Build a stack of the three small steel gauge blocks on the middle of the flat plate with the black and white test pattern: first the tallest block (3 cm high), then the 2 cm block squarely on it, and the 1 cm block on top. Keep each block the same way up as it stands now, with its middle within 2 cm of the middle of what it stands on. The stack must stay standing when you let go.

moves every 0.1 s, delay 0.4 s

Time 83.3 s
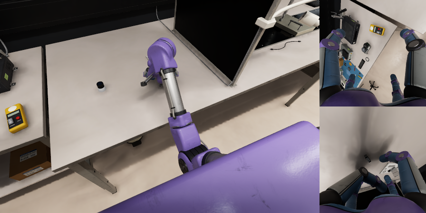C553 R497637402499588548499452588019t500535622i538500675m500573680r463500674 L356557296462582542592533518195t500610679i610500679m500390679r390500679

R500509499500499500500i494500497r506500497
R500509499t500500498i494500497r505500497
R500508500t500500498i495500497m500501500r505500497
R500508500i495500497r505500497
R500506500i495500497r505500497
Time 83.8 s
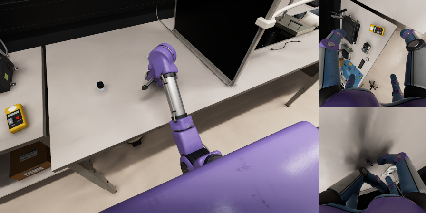C553 R497642401498587548497451587025t500534623i529500671m500579679r472500670 L356557296462582542592533518195t500610679i610500679m500390679r390500679

R500505500t500500502i495500497r505500497
R500504500i495500497r505500497
Rt500500502i495499497r505500497
R500502500t500500499i495499497r505500497
R500502500t500500498i495498496r505500496
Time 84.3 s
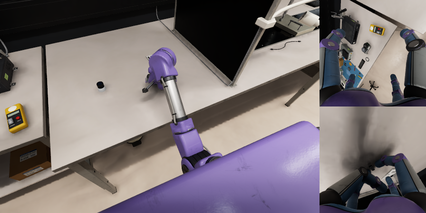C553 R497645401498587549497451587026t500535622i521500667m500580679r479500666 L356557296462582542592533518195t500610679i610500679m500390679r390500679

Ri495498496r505500496
Ri495499496r505500496
Rt500500502i495500496r505499496
Ri496501497
hold
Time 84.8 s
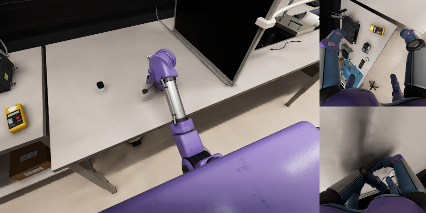C553 R497646401498587549497451587026t500535622i514499661m500580679r486500661 L356557296462582542592533518195t500610679i610500679m500390679r390500679

Rt500500498
hold
hold
R500492504500498500500
R499484510500496500500
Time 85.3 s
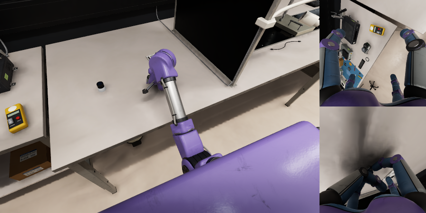C553 R497647401498587549497451587026t500535624i512499660m500580679r488500660 L356557296462582542592533518195t500610679i610500679m500390679r390500679

R499482517500492500500
R498484521500487500500
R498485524500483500500
R498486525500482500500
R499486526500481500500
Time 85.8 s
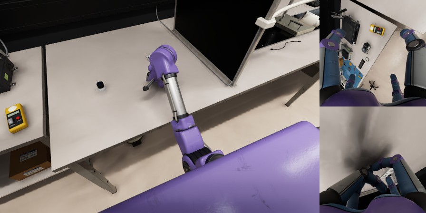C553 R497642404496587549493451587026t500535621i512499660m500580679r488500660 L356557296462582542592533518195t500610679i610500679m500390679r390500679

R499487526500481500500
R499487526500481501500
R498488527500481501500
R498488528501481501500
R498488529501481501500
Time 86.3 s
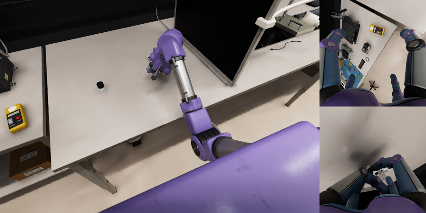C553 R495636415484588545469452582026t500535621i512499660m500580679r488500660 L356557296462582542592533518195t500610679i610500679m500390679r390500679

R498487529500481500500
R498488531500481500500
R497489532501482501500
R498491533501483501500
R497495532501485500500
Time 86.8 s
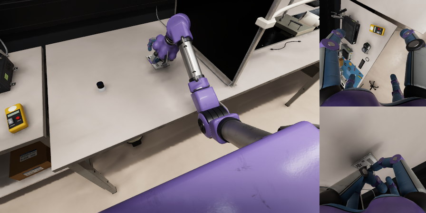C553 R494629431468588536441452565026t500535621i512499660m500580679r488500660 L356557296462582542592533518195t500610679i610500679m500390679r390500679

R497500530501488500500
R497508522501494500500
R499513513
R499511505
hold
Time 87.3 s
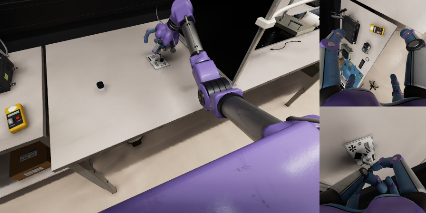C553 R492625447458587524424452543026t500535622i512499660m500580679r488500660 L356557296462582542592534518195t500610679i610500679m500390679r390500679

hold
hold
hold
R500501499
R501503499502501500500
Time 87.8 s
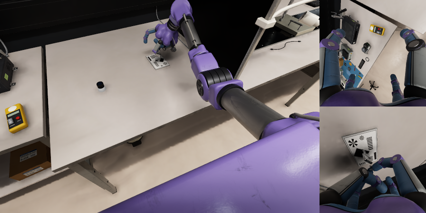C553 R491628452457587523423451541026t500535621i512499660m500580679r488500660 L356557296462582542592533518195t500610679i610500679m500390679r390500679

R502505499502502500500
R502505499502503500500
R501505499
R500505500501501500500
R500505500
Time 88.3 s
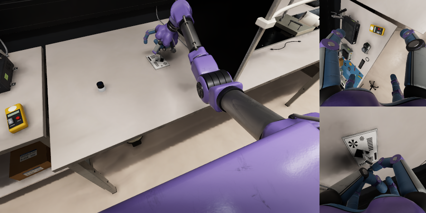C553 R492629452457587525423451541026t500535621i512499660m500580679r488500660 L356557296462582542592533518195t500610679i610500679m500390679r390500679

R500506500
R500505500
R500504500
R500502500
R500502500
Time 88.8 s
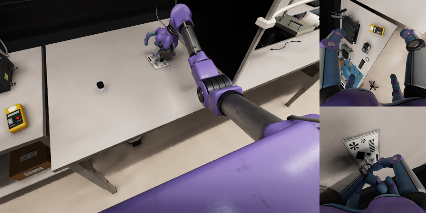C553 R492632452458587527424450542026t500535621i512499660m500580679r488500660 L356557296462582542592533518195t500610679i610500679m500390679r390500679

R500502500
hold
R500500500
hold
hold
hold
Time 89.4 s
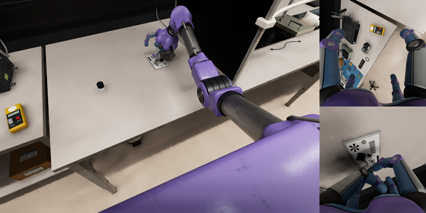C553 R492634452458586527424450542026t500535621i512499660m500580679r488500659 L356557296462582542592533518195t500610679i610500679m500390679r390500679

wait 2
Ri509500503r491500503
Ri507500499r493500499
Ri508501502r491500503
Ri512501507r488500507
Ri512501507r488500507
Ri513500506r487500506
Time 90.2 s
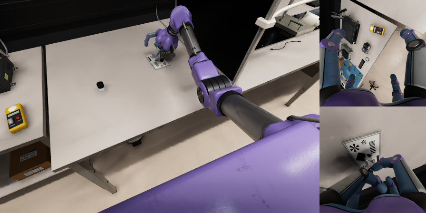C553 R492633452458587527424450542026t500535621i512499660m500580679r488500659 L356557296462582542592533518195t500610679i610500679m500390679r390500679

Ri509500505r491500505
hold
Ri503500503r497500503
Ri503500503r497500503
Ri503500503r498500503
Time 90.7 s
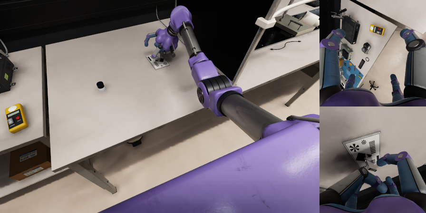C553 R492634452458587527424450542026t500535621i530500667m500580679r470500667 L356557296462582542592533518195t500610679i610500679m500390679r390500679

Ri503500503r497500503
Ri503500503r497500503
R501496499i503500503r497500503
R502489499i503500503r497500503
R504480497i503500503r496500503
R508472495t500500501i503500502
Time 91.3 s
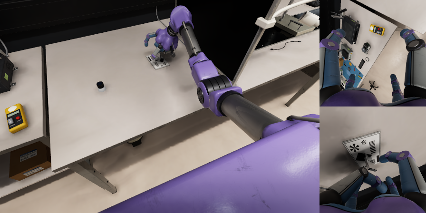C553 R492634452458586527424450542026t500535621i539500674m500580679r462500674 L356557296462582542592533518195t500610679i610500679m500390679r390500679

R513469492
R517469490
R518474488
R518481488t500500499
R516488490
